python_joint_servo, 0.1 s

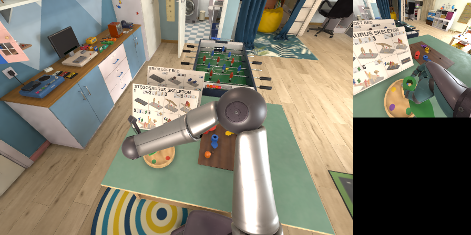R joints -32 46 51 103 92 -79 -4, 365 412 209, 35 38 -85, 73 -68 0, 22, tips 16 21 124, 16 72 125, 6 45 63, -10 43 56, -22 42 51. Torso joints 683. Base. Camera 4 173 811, 63 24 -74, 36 -93 0
arm.servo_j([-0.563, 0.802, 0.895, 1.803, 1.613, -1.377, -0.076])
arm.gripper.move(0.022)
arm.move_thumb(0.016, 0.021, 0.124)
arm.move_index(0.016, 0.072, 0.125)
arm.move_middle(0.006, 0.045, 0.063)
arm.move_ring(-0.010, 0.043, 0.056)
arm.move_little(-0.022, 0.042, 0.051)
torso.move(0.683)
base.move(0.000, 0.000, 0.000)

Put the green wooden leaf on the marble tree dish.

arm.servo_j([-0.606, 0.839, 0.878, 1.729, 1.680, -1.456, -0.045])
arm.gripper.move(0.007)
arm.move_thumb(0.018, 0.044, 0.118)
arm.move_index(0.018, 0.049, 0.119)
arm.move_ring(-0.011, 0.042, 0.056)
arm.move_little(-0.021, 0.041, 0.052)
